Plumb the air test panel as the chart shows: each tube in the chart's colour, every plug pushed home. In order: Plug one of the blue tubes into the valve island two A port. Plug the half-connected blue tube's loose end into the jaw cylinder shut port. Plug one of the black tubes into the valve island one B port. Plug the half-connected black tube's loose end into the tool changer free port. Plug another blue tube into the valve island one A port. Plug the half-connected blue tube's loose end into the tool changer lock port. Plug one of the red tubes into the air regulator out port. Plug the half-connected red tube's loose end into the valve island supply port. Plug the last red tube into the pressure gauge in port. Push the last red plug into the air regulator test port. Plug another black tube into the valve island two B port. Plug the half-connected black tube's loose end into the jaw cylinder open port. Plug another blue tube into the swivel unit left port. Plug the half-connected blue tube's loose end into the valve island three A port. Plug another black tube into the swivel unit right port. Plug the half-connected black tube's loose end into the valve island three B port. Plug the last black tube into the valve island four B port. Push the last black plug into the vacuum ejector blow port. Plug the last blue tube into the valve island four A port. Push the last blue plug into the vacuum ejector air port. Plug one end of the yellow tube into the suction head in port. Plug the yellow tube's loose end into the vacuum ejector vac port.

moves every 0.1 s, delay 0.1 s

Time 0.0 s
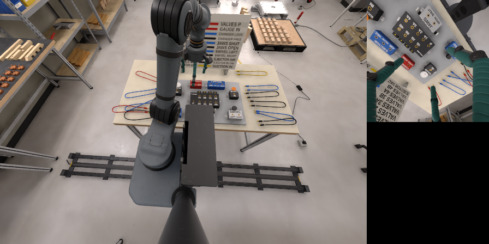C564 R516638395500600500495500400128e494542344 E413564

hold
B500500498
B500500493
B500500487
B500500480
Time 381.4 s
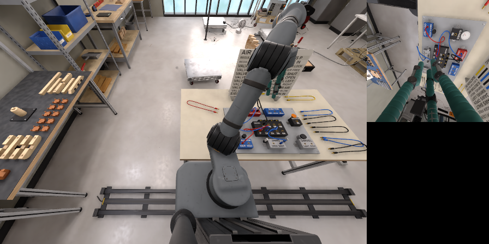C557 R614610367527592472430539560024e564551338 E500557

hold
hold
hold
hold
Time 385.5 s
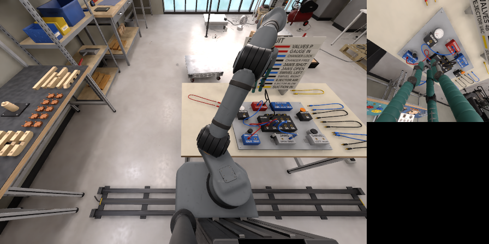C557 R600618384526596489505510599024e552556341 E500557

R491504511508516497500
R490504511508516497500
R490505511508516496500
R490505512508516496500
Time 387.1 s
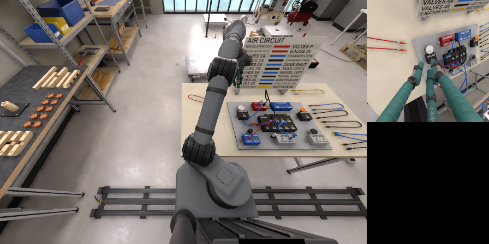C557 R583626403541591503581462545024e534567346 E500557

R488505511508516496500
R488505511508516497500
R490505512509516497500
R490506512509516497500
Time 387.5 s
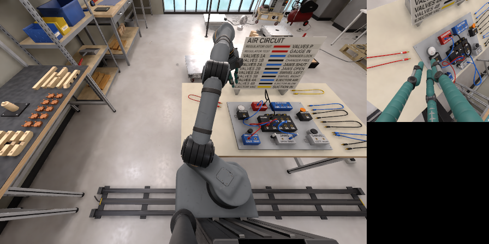C557 R577628409547588503587453516024e529573350 E500557

R489506511508516497500
R489508510507516496500
R490512510507514497500
R492520508506511498500
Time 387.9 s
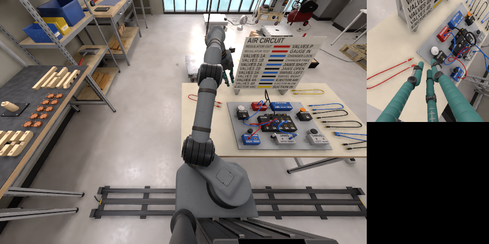C557 R573631413551586502586449492024e526577354 E500557

R495528505504508499500
R497537503502504499500
R499545501
R499548500
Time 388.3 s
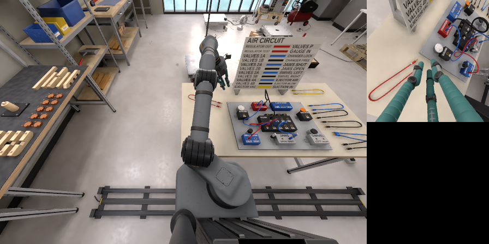C557 R571643415553585500583448478024e523586357 E500557

R500547500e497534498
R500545500e498535499
R500541500
R499534500
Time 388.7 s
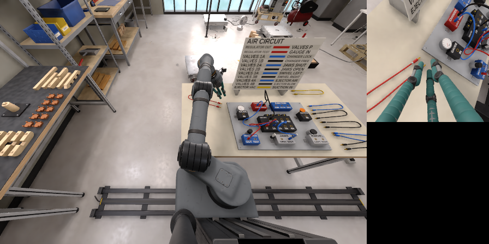C557 R571664415553585500582448478024e522601357 E500557

R499526500
R500517500
R501510500e500513500
R500505500
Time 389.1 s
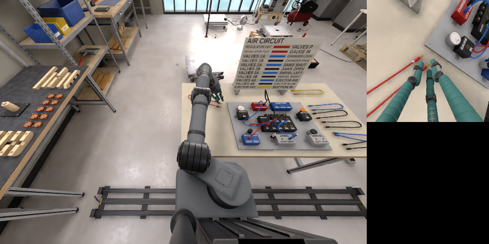C557 R570676415553585500582448478024e522608357 E500557

hold
hold
hold
R501501503500502500500
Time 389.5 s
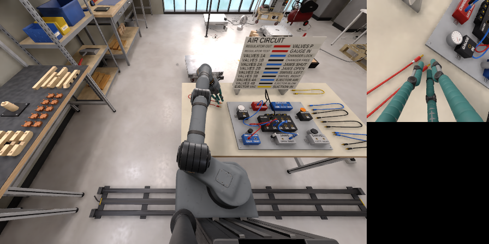C557 R570676415553585501583448478024e522610357 E500557

R502503506500504500500
R503507511500507500500
R503509514500510500500
R504511515500510500500
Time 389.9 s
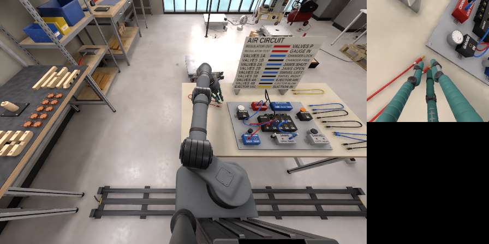C557 R571678418553585497581448473024e524611362 E500557

R504513513501508500500e515521520
R502513509501505500500e512526513
R500514504e507522505
R500513502e504516503
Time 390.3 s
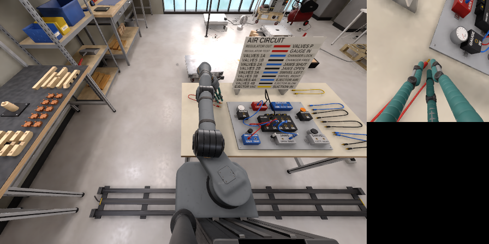C557 R572684423553584490576447463024e530621371 E500557

R500510502e503512501
R500506502e502508501
R500504501e501505500
R500502500
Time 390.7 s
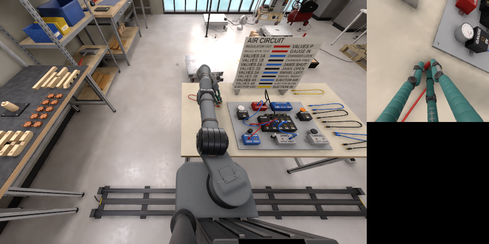C557 R572687423553584491577448463024e531624372 E500557

hold
hold
hold
R500502500500500501476
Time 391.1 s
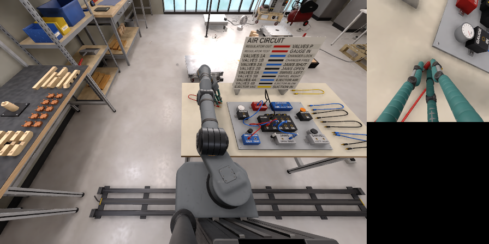C557 R572687424553584491577448463024e531624372 E500557

hold
hold
hold
hold
